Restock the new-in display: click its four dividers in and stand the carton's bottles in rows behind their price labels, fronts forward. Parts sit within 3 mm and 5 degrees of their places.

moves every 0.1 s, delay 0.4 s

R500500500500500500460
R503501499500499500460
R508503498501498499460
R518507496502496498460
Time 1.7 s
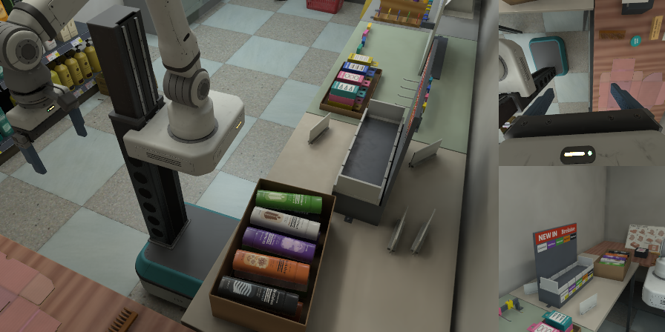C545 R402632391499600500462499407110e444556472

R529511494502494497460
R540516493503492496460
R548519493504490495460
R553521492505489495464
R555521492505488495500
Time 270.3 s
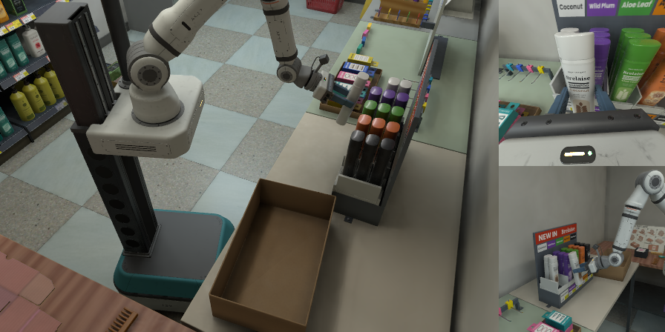C545 R587682510592531478478497403050e501576514

R503499503
hold
R499499500500499499500
hold
R500500499
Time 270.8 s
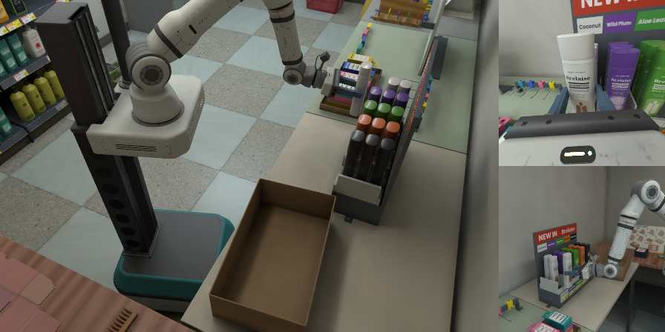C545 R594680517596517477477499403050e505584519

hold
R504499498
R509499496
R517500492
R523500489
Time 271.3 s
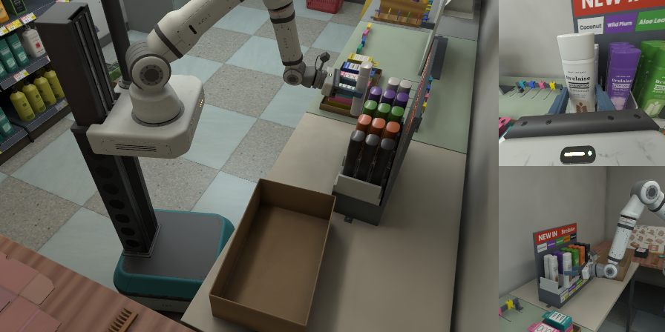C545 R594680517596517478478499403050e505584519

R523501489
R519502491
R511505495
R506508497
R502511498
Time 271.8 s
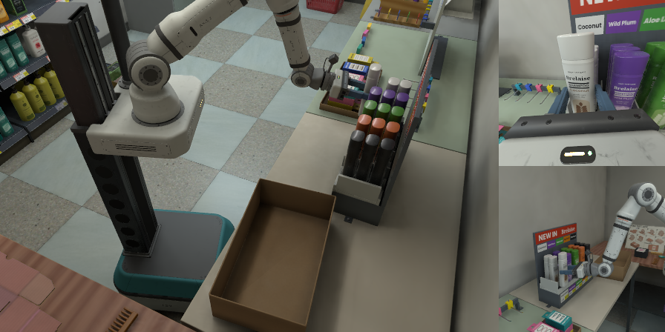C545 R603680513596517478478499403050e508587515

R500513499
R499514500
R499511501
R499507501
R500504500500500500511
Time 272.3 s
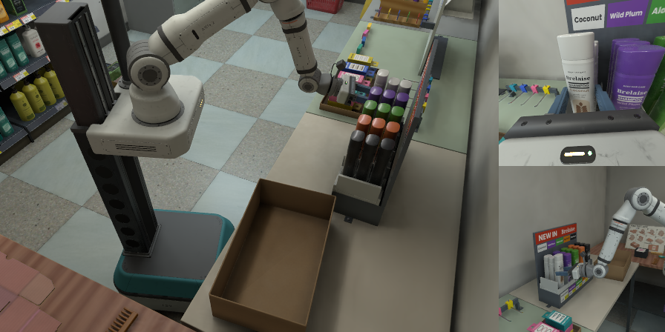C545 R607685511596517478478499403050e511592514

hold
hold
hold
hold
R499499500
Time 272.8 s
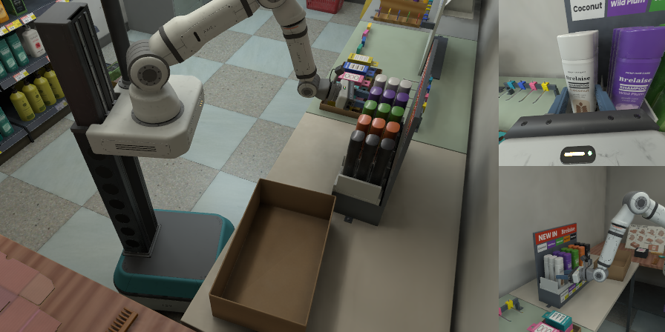C545 R606689512596517478478500403051e513595515

hold
hold
R494499502
R487497503
R476495506
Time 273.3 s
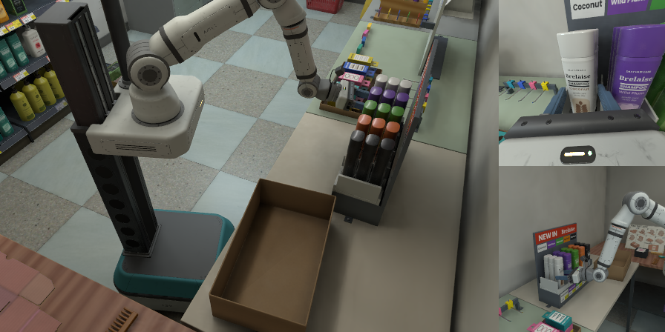C545 R607689512596517478478499403061e513595515

R466493509
R458490513
R456487516
R456485518
R458484519
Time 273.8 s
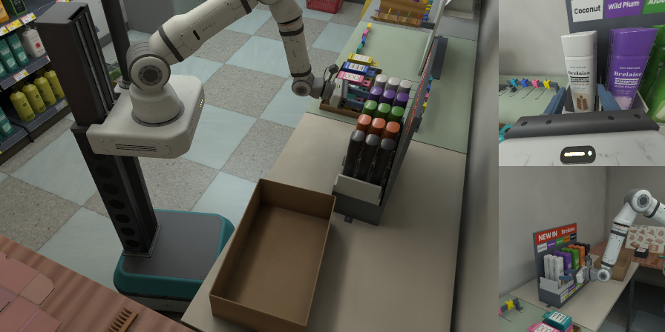C545 R598688514596517478478500403061e510591518

R460484518
R463485517
R471488513
R480491510
R489495505
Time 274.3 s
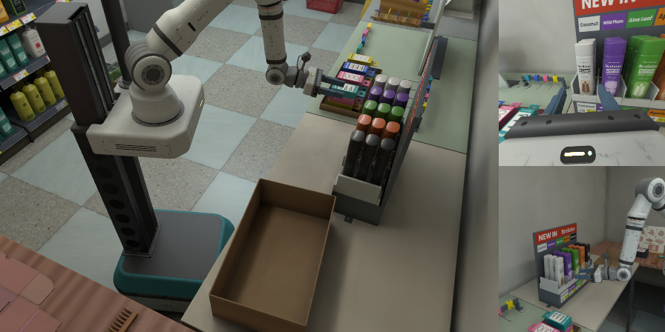C545 R575680523596517478478500402061e499580527

hold
hold
R500500500
hold
hold
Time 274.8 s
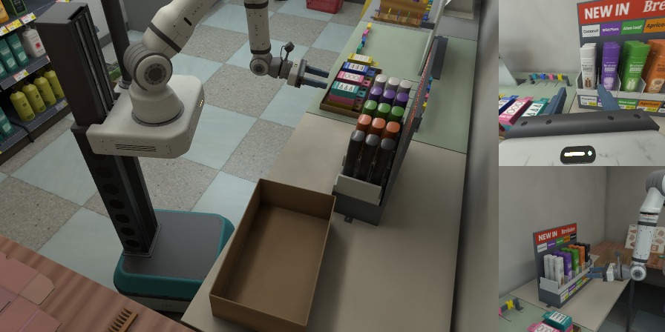C545 R566676527596517478478500403061e493576531

hold
hold
hold
hold
hold
hold
